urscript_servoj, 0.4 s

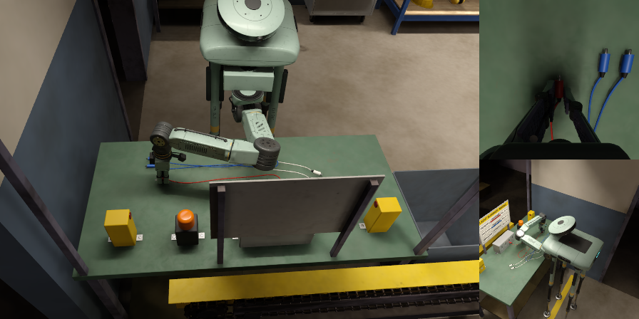R joints -14 105 77 113 -108 -90 -16, 532 -331 29, 1 -10 -100, -100 -9 0, 14. Torso joints 588. Base. Camera 1387 -95 1187, -64 5 -77, 1 100 5
servoj([-0.2468, 1.8406, 1.3511, 1.9750, -1.8768, -1.5633, -0.2871])
rq_move(226)
set_torso([0.588])
set_base([0.000, 0.000, 0.0000])

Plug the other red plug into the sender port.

servoj([-0.4169, 1.8746, 1.2205, 2.0335, -1.9769, -1.6390, -0.3547])
rq_move(255)
